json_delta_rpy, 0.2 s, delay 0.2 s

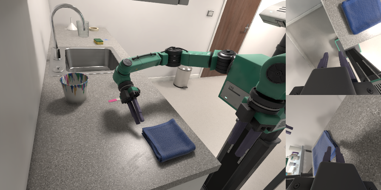R 515 -129 50, -12 87 -48, 51 -36 -78, 13. L 354 161 173, -1 0 -100, -34 -94 0, 30. Camera 749 336 507, -38 -75 -54, -92 37 12

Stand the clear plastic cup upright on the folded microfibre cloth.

{"right": {"position": {"x": -1.2, "y": -37.3, "z": 23.4}, "rotation": {"roll": -6.8, "pitch": 2.3, "yaw": -3.8}, "grip": 0.59}}
